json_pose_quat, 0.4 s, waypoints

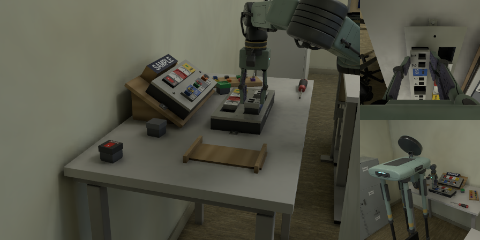R 511 -42 91, 0 0 -100, 99 -14 0, 44. Base. Camera 495 1167 464, 18 -92 -35, -98 -19 -1
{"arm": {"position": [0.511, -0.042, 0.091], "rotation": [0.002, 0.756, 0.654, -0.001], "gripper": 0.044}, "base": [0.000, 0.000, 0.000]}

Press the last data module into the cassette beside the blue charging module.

{"arm": {"position": [0.511, -0.042, 0.059], "rotation": [0.001, 0.756, 0.654, 0.000], "gripper": 0.033}}
